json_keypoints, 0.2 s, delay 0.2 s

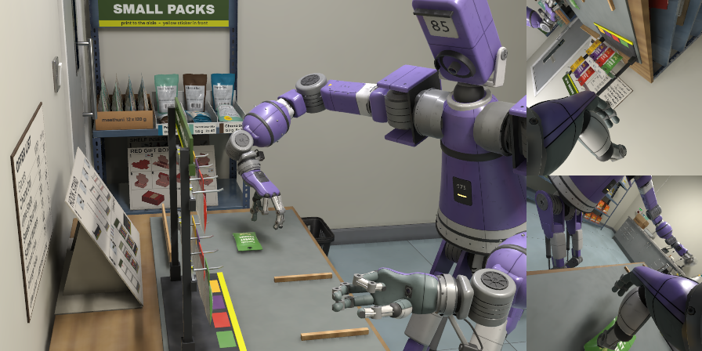R 335 -412 70, 10 8 -99, -4 100 8, 77, tips 15 0 124, 24 93 125, 6 93 125, -10 40 66. L 766 267 251, 99 -11 11, 10 99 11, 40, tips 15 -19 125, 24 -74 125, 7 -74 125, -10 -40 66. Base. Camera 1473 853 757, -63 -71 -31, -75 66 2
{"right": {"points": [322.3, -422.1, 188.6, 336.8, -461.0, 65.9, 332.5, -363.9, 73.3], "thumb": [14.6, 0.3, 124.2], "index": [23.5, 92.6, 125.3], "middle": [6.4, 92.8, 125.4], "ring": [-9.9, 40.2, 65.9]}, "left": {"points": [647.2, 280.3, 238.0, 768.6, 297.1, 254.6, 762.8, 237.5, 248.2], "thumb": [14.8, -18.9, 124.7], "index": [24.2, -73.8, 125.2], "middle": [6.6, -74.3, 125.4], "ring": [-10.0, -40.3, 66.0]}, "base": [0.0, 0.0, 0.000]}

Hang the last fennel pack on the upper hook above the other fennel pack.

{"right": {"points": [351.3, -429.4, 175.4, 385.0, -460.1, 54.1, 327.0, -381.8, 57.4], "thumb": [14.7, 0.7, 124.2], "index": [23.9, 92.8, 125.5], "middle": [6.3, 92.0, 125.3], "ring": [-9.9, 40.4, 65.4]}, "left": {"points": [647.2, 280.4, 238.0, 768.6, 297.2, 254.8, 762.7, 237.5, 248.4], "thumb": [14.1, -19.2, 124.4], "middle": [6.7, -74.5, 125.4], "ring": [-10.0, -40.3, 66.1]}, "base": [0.2, 0.1, 0.000]}
